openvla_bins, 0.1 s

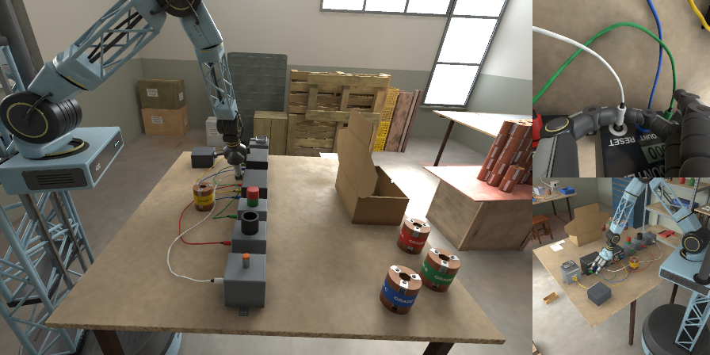R -125 -15 1191, 7 70 71, -12 -70 70, 9, tips 0 -18 157, 30 95 177, 0 14 160, -30 95 176. Base. Camera 1360, 4 -89 -46

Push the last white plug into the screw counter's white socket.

124 128 128 129 128 127 0 128 132 126 128 138 122 128 121 125 128 138 122 128 128 128
